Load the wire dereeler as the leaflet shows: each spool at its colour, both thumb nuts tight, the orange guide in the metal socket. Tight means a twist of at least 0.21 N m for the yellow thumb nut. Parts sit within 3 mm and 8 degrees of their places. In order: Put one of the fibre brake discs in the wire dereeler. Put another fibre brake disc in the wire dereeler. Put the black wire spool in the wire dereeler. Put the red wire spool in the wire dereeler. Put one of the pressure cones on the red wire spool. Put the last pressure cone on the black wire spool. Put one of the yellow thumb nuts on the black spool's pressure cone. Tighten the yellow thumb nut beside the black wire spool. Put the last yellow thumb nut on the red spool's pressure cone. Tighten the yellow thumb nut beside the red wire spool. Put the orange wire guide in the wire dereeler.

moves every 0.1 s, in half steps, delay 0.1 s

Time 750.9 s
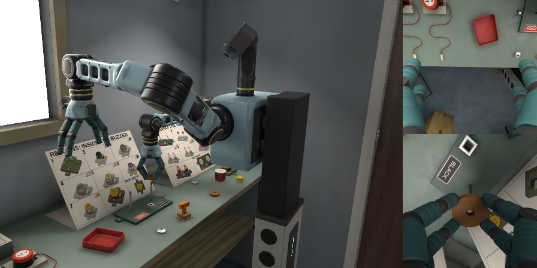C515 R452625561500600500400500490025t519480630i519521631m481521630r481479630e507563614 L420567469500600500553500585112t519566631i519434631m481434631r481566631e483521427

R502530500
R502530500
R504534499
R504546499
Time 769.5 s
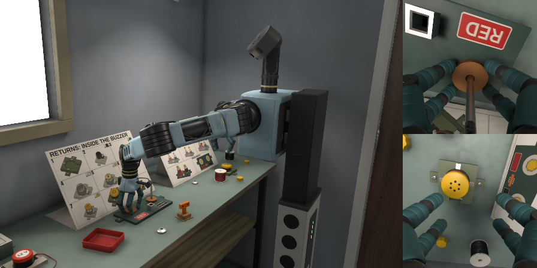C515 R534626668500600499411501546061t519461631i519538631m481538631r481461631e610558675 L436649536500600500470500405037t519527630i519474630m481474631r481527631e471563474

R544512642502548500500 L502400500e508468480
R542512643502548502500 L506380501500508500500e508462480
R542514641502548502500 L517374503500516498500
R541518637502548502500 L547386511500528498500
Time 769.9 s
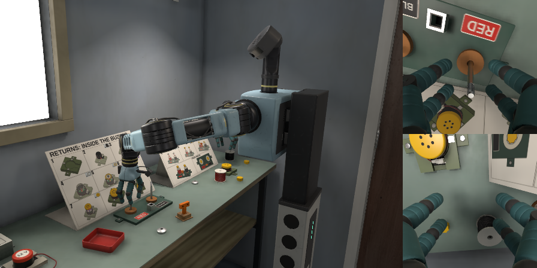C515 R540627690500600499426501568061t519461631i519538631m481538631r481461631e614557674 L436634536499600500469500405042t518529631i519471631m481471631r481529631e473558471

R539522627502548500500 L579412519500534498500
R532532602502548500500 L607450526500538498500
R523536575504546499500 L622484529500538498500
R512528542504534499500 L624506531500540498500
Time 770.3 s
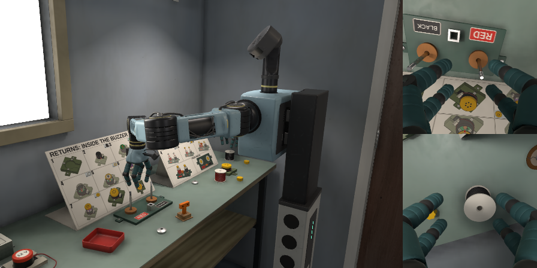C515 R545631707500600499444501583061t519461631i519538631m481538631r481461631e612558674 L445621538499600500455500411042t518529631i519471631m481471631r481529631e475556468

R506516519 L622518529500540498500
R503506506 L605520526500540498500
L585518520500538498500
L555510512500528498500
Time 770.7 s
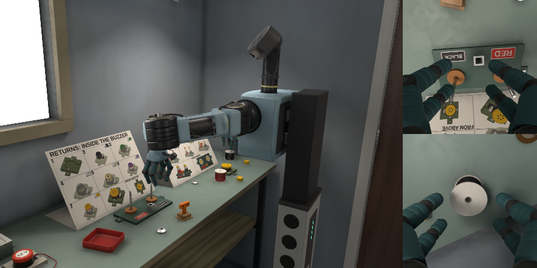C515 R547634713501600500456500590061t519461631i519538631m481538631r481461631e610559675 L465623544499600500436499424042t518529631i519471631m481471631r481529631e474557469

L532506506
hold
hold
L502500498
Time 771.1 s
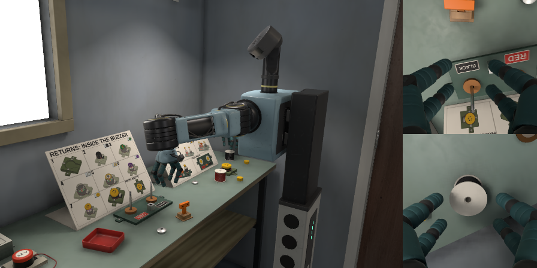C515 R547634713501600500456500590061t519461631i519538631m481538631r481461631e610559675 L470624545500600500428500430042t518529631i519471631m481471631r481529631e474557469

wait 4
L499500496
hold
hold
hold
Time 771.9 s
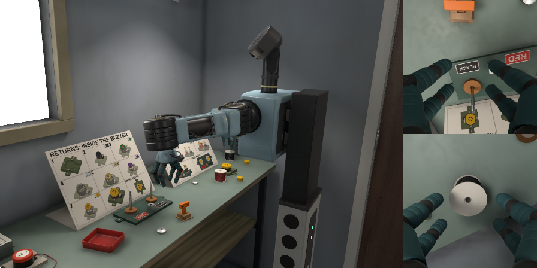C515 R547634713500600500456500590061t519461631i519538631m481538631r481461631e610559675 L470624545500600500428500430042t518529631i519471631m481471631r481529631e474557469

hold
R499512496
R498528492
R498546492
R499554494
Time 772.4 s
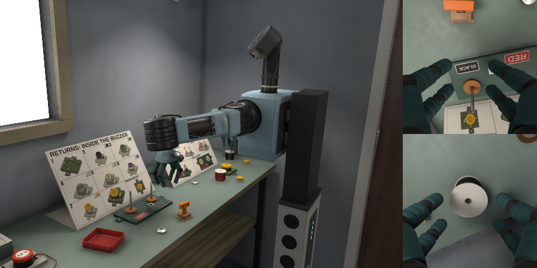C515 R546637712500600500456500590061t519461631i519538631m481538631r481461631e609560675 L470624545500600500428500430042t518529631i519471631m481471631r481529631e474557469

R501552496
R502542498500502502500
R502526498
hold
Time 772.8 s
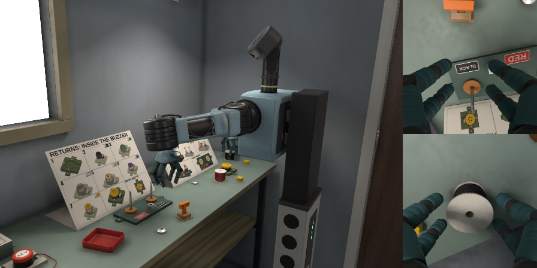C515 R546645712500600500457500590061t519461631i519538631m481538631r481461631e608562675 L470624545500600500428500430042t518529631i519471631m481471631r481529631e474557469

R502504498500500500500
Re496494501
hold
hold
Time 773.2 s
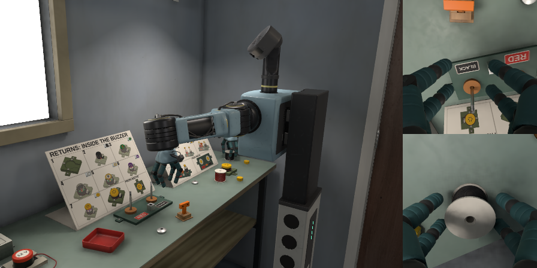C515 R546646712500600500457500590061t519461631i519538631m481538631r481461631e607562675 L470624545500600500428500430042t518529631i519471631m481471631r481529631e474557469

hold
hold
Rt500506500i500494500m500494500r500506500
Rt500512500i500488500m500488500r500512500
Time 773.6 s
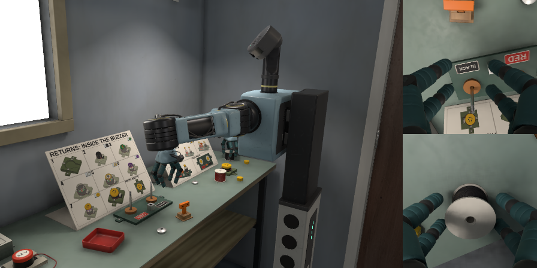C515 R546646712500600500457500590060t519462631i519538631m481538631r481462631e607561675 L470624545500600500428500430042t518529631i519471631m481471631r481529631e474557469

Rt500512500i500488500m500488500r500512500
Rt500512500i500488500m500488500r500512500
Rt500502500i500496500m500496500r500504500
Rt500505499i500492498m500491498r500509498
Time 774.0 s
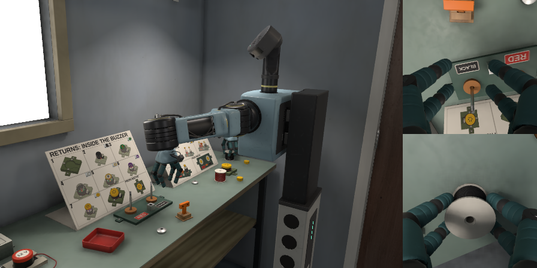C515 R546646712500600500457500590035t519475631i519525631m481527631r481473631e607561675 L470624545500600500428500430042t518529631i519471631m481471631r481529631e474557469

Rt500507498i500488497m500486497r500513497
hold
R502494498
R500478498500496500500m500488497r500512497
R497454493500492500500i500490498
R485428476500486500500
R473412454500480500500
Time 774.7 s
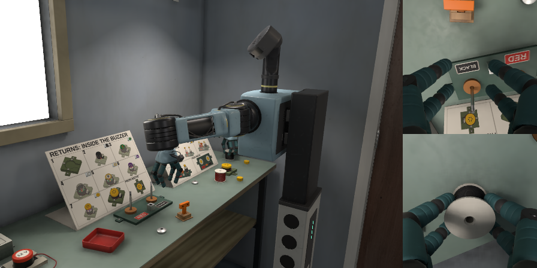C515 R546642712500600500455500589033t519475630i519525631m481526631r481474631e609560675 L470624545500600500428500430042t518529631i519471631m481471631r481529631e474557469

R455412425500474500500t499507498i500488497m500486496r500514496
R441422404500468500500t499509497i500486495m500484495r500516495
R429438387500464500500t499510497i500484495m500482494r500518494
R425454378500462500500
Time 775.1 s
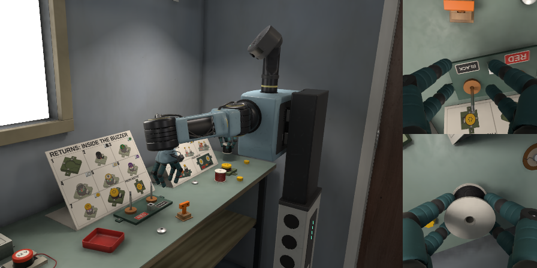C515 R540631703500600501445500583033t519475630i519524631m481526631r481474631e610558675 L470624545500600500428500430042t518529631i519471631m481471631r481529631e474557469

R422464372498458500500i500485495
R422472371498458500500e437498510
R420476369498456500500e429496510
R420478369500456500500
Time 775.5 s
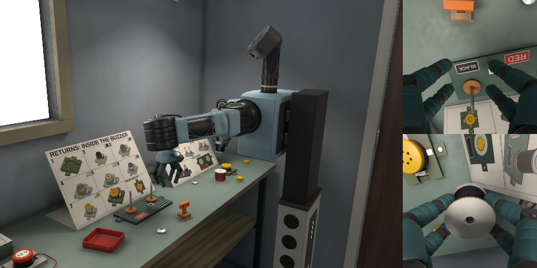C515 R527624682500600501427500568033t519475630i519524630m481526631r481474631e601558677 L470624545500600500428500430042t518529631i519471631m481471631r481529631e474557469

R422480371500456500500
R422480371500456500500
R422480371498458500500
R422480372498460500500
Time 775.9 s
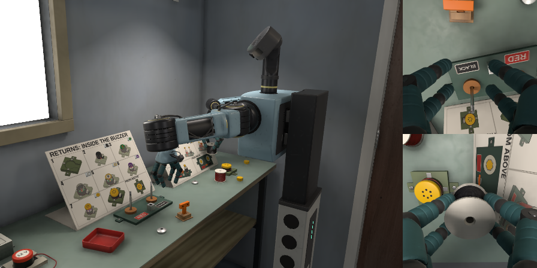C515 R514622662500600501413500549032t519475630i519524630m481526631r481474631e587558677 L470624545500600500428500430042t518529631i519471631m481471631r481529631e474558469

R425480374498462500500
R428480382498466500500
R439484398500470500500
R451486418500474500500
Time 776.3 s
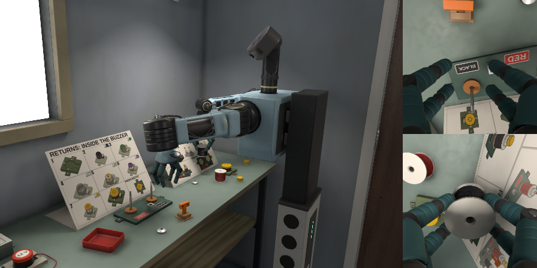C515 R502619643501600500405501530032t519475630i519524630m481526631r481474631e570558673 L470624545500600500428500430042t518529631i519471631m481471631r481529631e474558469

R469490447498482502500
hold
R496496491498496502500
R502498498
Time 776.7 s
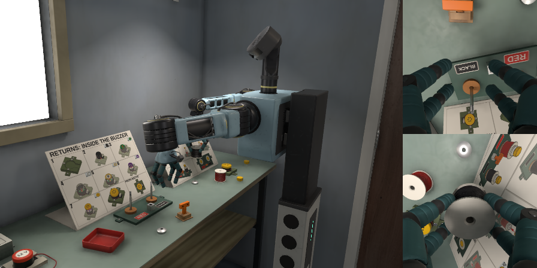C515 R497618635500600500402500521032t519475630i519524630m481526631r481474630e564558671 L470624544500600500428500430042t518529631i519471631m481471631r481529631e474558469

hold
hold
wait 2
R504498501
R505498503
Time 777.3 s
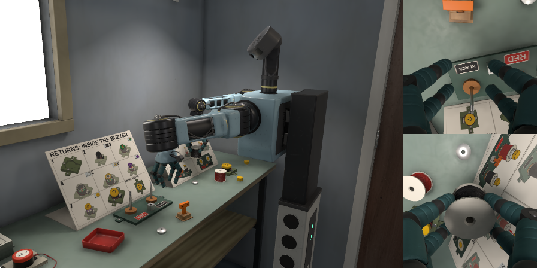C515 R497618635500600500402500521032t519475630i519524630m481526631r481474631e564558671 L470624544500600500428500430042t518529631i519471631m481471631r481529631e474558469

hold
hold
hold
hold
B500502500
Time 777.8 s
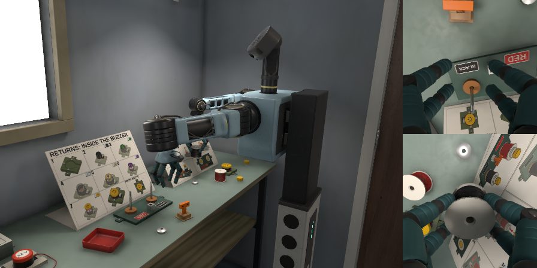C515 R497618635500600500402500521032t519475630i519524630m481526631r481474631e565558671 L470624544500600500428500430042t518529631i519471631m481471631r481529631e474558469

B500509500
B500519500
B500529500
B499538500
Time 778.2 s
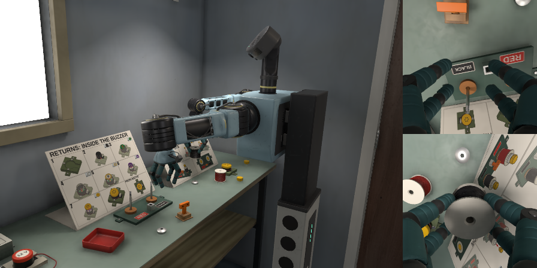C515 R495618632500600500402500521032t519475630i519524630m481526631r481474631e563558668 L468624541500600499428499430042t518529631i519471631m481471631r481529631e472558466

B499546500
R501498496 B499553500
B499558500
B499562500
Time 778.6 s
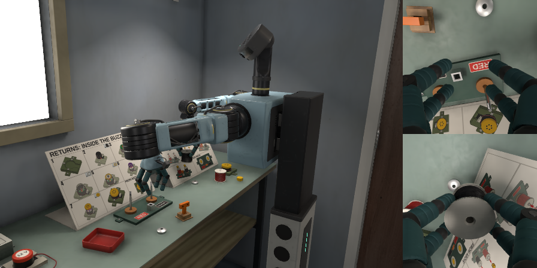C515 R484618614500600500402500521032t519475630i519524630m481526631r481474631e553558653 L457624524500600500428500430042t518529631i519471631m481471631r481529631e463558451

B499565500
B500566500
B499565500
B499563501
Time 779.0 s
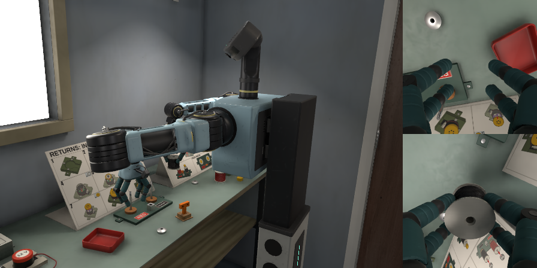C515 R468618588500600500402500521032t519475630i519524630m481526631r481474631e536558624 L441624498500600500428500430042t518529631i519471631m481471631r481529631e445558422

B499559500
B500553500
B500545500
B499537500
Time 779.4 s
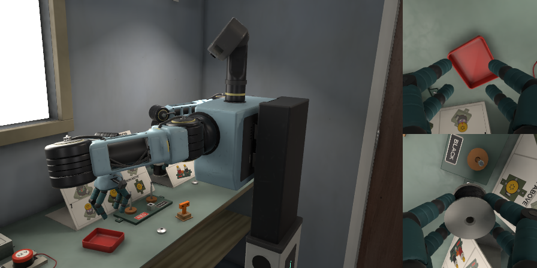C515 R456618569500600500402500521032t519475630i519524630m481526631r481474631e524558605 L429624478500600500429500430042t518529631i519471631m481471631r481529631e434558404

B499528500
B500518500
B500508500
Rt500509498i499485495m499482494r499518495
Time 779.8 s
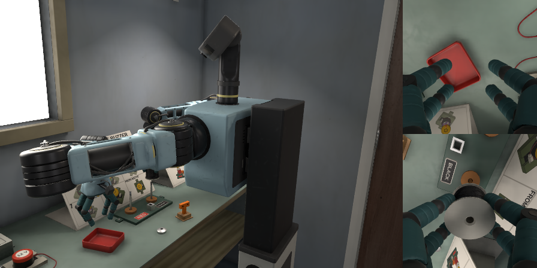C515 R452618562500600500402500521032t519475630i519524630m481526631r481474630e521558599 L425624471500600500429500430042t518529631i519471631m481471631r481529631e430558397

hold
hold
hold
hold
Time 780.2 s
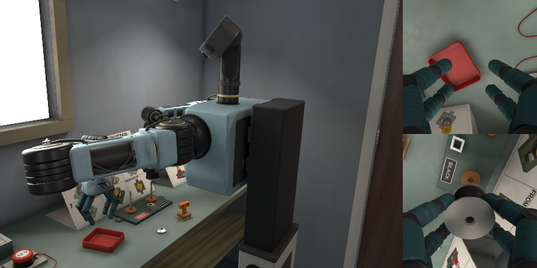C515 R453618562500600500402500521033t519475630i519524630m481526631r481474631e520558598 L425624472500600500428500430042t518529631i519471631m481471631r481529631e430558396

hold
hold
hold
R501508494
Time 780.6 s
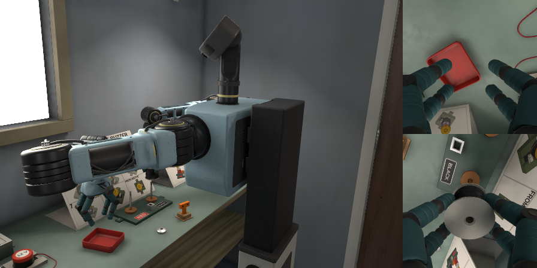C515 R452618562500600500402500521033t519475630i519524630m481526631r481474631e520558598 L425624472500600500428500430042t518529631i519471631m481471631r481529631e430558396

R498518488
R498524488
R498526492
R502528498
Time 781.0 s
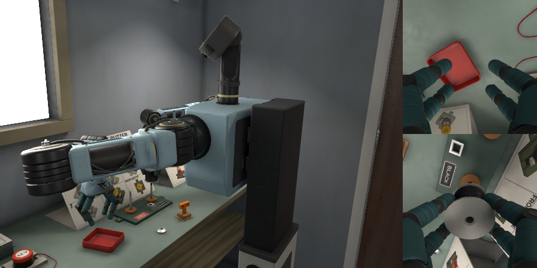C515 R452621561500600500402500521033t519475630i519524630m481526631r481474631e519560598 L425624472500600500428500430042t518529631i519471631m481471631r481529631e430558396

R504532499
R504546499i499485495m499482494r499518494
R502560500
R502572500
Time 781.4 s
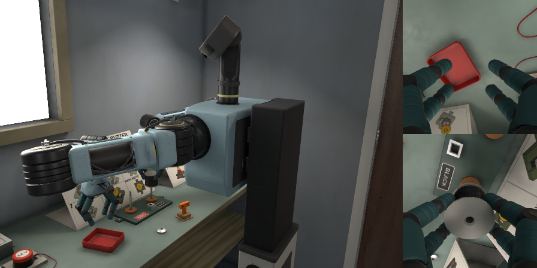C515 R452628561500600500402500521033t519475630i519524630m481526631r481474631e519563597 L425624472500600500428500430042t518529631i519471631m481471631r481529631e430558396

R502576500
R504568501
R502552502
R504532501
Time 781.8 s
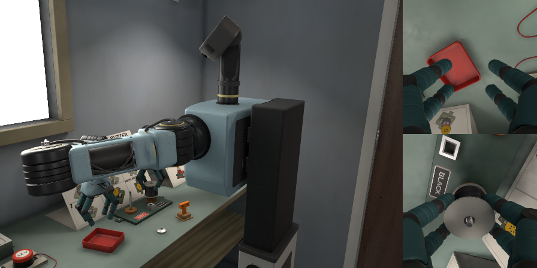C515 R452639561500600500402500521033t519475630i519524630m481525631r481474631e518567596 L425624472500600500428500430042t518529631i519471631m481471631r481529631e430558396

hold
Ri499485495m499482494r499518494
Ri499485495m499482494r499518494
Ri499485495m499482494r499518494
Ri499485495m499482494r499518494
R502502502t500507499i499489497m499486496r499514497
R502500502t500502500i500496499m500495499r500505499
Rt500499500i500501500m500501500r500499500
R502498502t500497500i500503500m500503500r500497500
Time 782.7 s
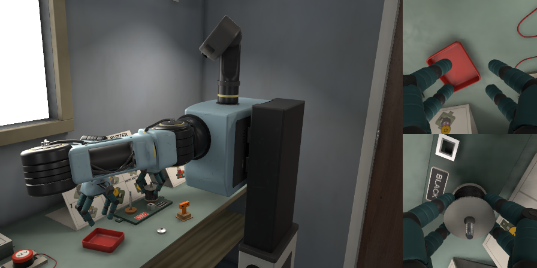C515 R452640561500600500402500521035t519474631i519525630m481527631r481473631e518568596 L425624472500600500428500430042t518529631i519471631m481471631r481529631e430558396

Rt500495500i500505500m500505500r500495500
R502496500t500489500i500512500m500511500r500489500
R502490500t500490500i500512500m500509500r500491500
R504472497t500493500i500508500r500494500
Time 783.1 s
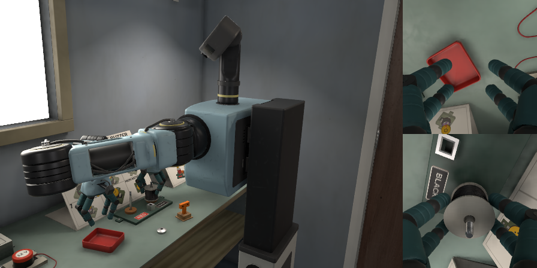C515 R452640561500600500402500521049t519467631i519532631m481533631r481467631e518568596 L425624472500600500428500430042t518529631i519471631m481471631r481529631e430558396

R504452501t500496500i500505500m500504500r500496500
R514424509500504500500
R529408525500508500500
R559418550500516500500
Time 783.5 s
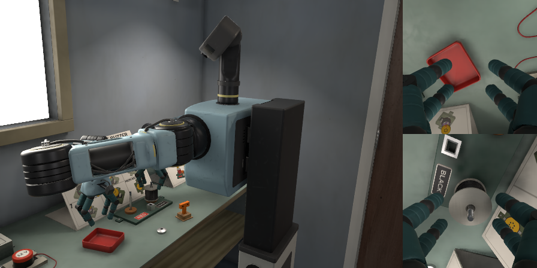C515 R453631562500600500403500522061t519461631i519538631m481538631r481461631e520564598 L425624472500600500428500430042t518529631i519471631m481471631r481529631e430558396

R585440573500522500500
R605470592500528498500
R615490600500532498500
R618504601500536498500
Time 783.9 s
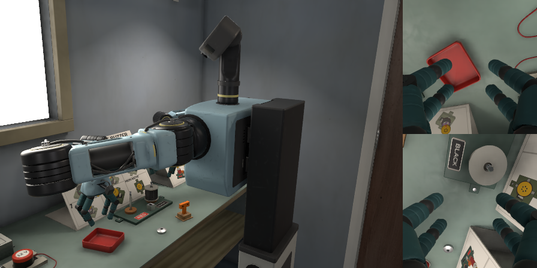C515 R464624572499600500405499533062t519461631i519539631m481538631r481461631e532561602 L425624472500600500428500430042t518529631i519471631m481471631r481529631e430558396

R619510601500538498500
R619512601500542498500
R620512603500544498500
R620512603500544498500
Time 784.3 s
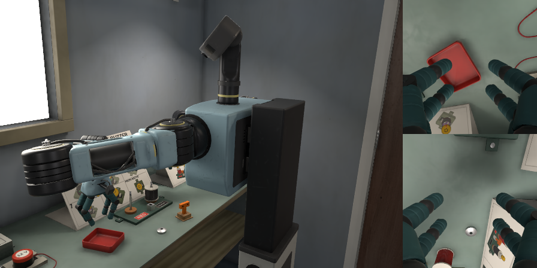C515 R485625590499600500416499554062t519461631i519539631m481538631r481461631e560559603 L425624472500600500428500430042t518529631i519471631m481471631r481529631e430558396

R618512603502544498500
R618510601502544498500
R618510601502542498500
R618510601502542498500
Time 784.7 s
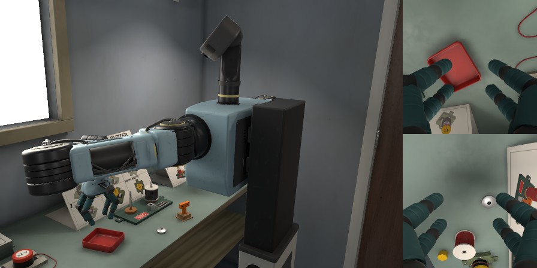C515 R502627606499600500430500572062t519461631i519539631m481538631r481461631e578557598 L425624472500600500428500430042t518529631i519471631m481471631r481529631e430558396

R617512599502540500500
R612518596502538500500e560490464
R605522590500534500500e547494470
R588532575500530498500e529498482
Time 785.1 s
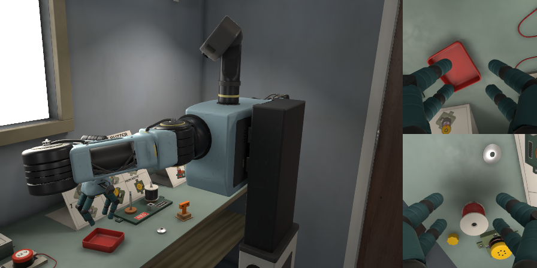C515 R520630621499600500447500585062t519461631i519539631m481538631r481461631e588554592 L426624472500600500428500430042t518529631i519471631m481471631r481529631e430558396

R566536554502526498500e515500491
R541530531e506500497
Re502500500
R507504505502504500500
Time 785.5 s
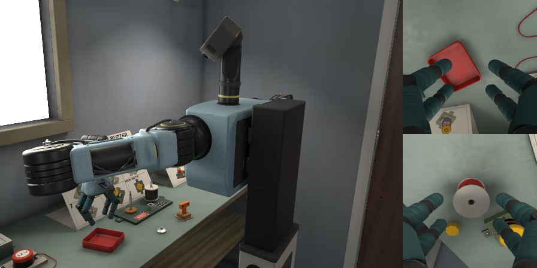C515 R528635628500600500456500590062t519461631i519539631m481538631r481461631e590554591 L425624472500600500428500430042t518529631i519471631m481471631r481529631e429558396

R502500500
hold
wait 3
R499498496
R497498496
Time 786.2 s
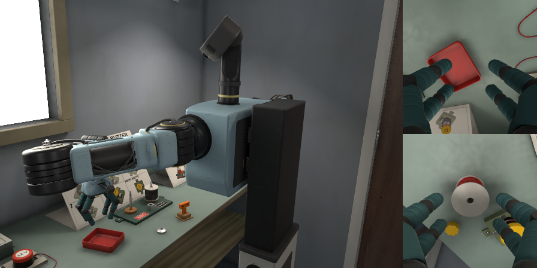C515 R528635629500600500457500590062t519461631i519539631m481538631r481461631e590554591 L425624472500600500428500430042t518529631i519471631m481471631r481529631e429558396

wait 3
R502498498
hold
R502500498
R502514498
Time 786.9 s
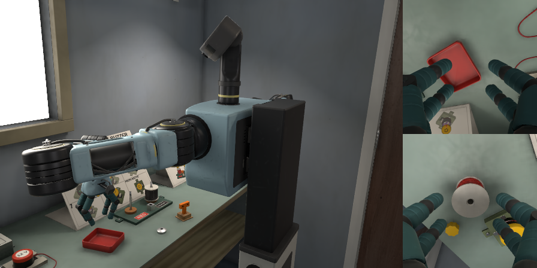C515 R528635628500600500457500590062t519461631i519539631m481538631r481461631e590554591 L425624472500600500428500430042t518529631i519471631m481471631r481529631e429558396

R500528500
R500544500
R500552500
R502550498
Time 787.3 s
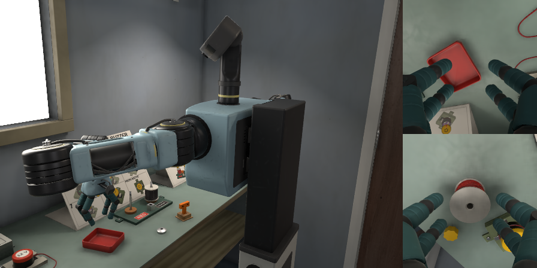C515 R528640629500600500457500590062t519461631i519539631m481538631r481461631e588555592 L425624472500600500428500430042t518529631i519471631m481471631r481529631e429558396

R502540498
R502526498
hold
hold
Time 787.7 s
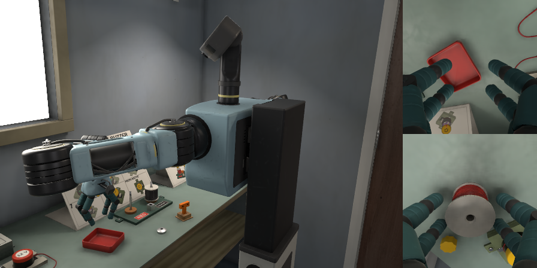C515 R528646629500600500457500590062t519461631i519539631m481538631r481461631e586556593 L425624472500600500428500430042t518529631i519471631m481471631r481529631e429558396

hold
hold
Rt499506500i500494500m500494500r500506500
R502498498t499512500i500488500m500488500r500512500
Rt500512500i500488500m500488500r500512500
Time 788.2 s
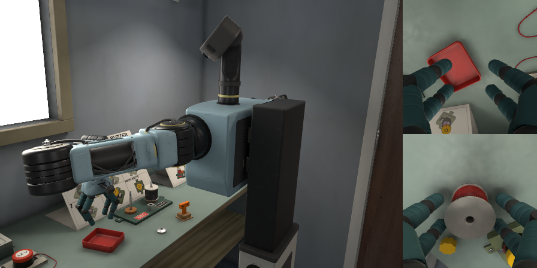C515 R528646629500600500457500590052t518466631i519535631m481534631r481465631e586556593 L425624472500600500428500430042t518529631i519471631m481471631r481529631e429558396

Rt500512500i500488500m500488500r500512500
Rt500502500i500497500m500496500r500503500
Rt500505499i500492498m500491498r500508498
Rt500509497i500485496m500483495r500515496
Rt500512497i500482495m500480494r500518495
R500494498t500511497i500484495
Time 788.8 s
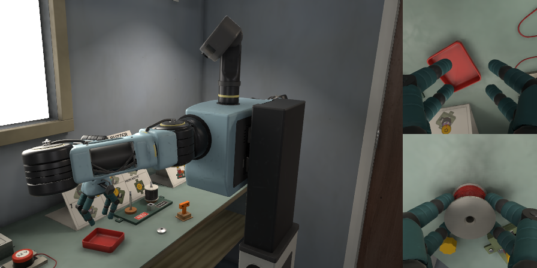C515 R528646629500600500457500590034t519475630i519525630m481526631r481474631e586556593 L425624472500600500428500430042t518529631i519471631m481471631r481529631e429558396

R499476494500496500500r500517495
R492456489500494500500
R472436469500488500500
R449428445500484500500
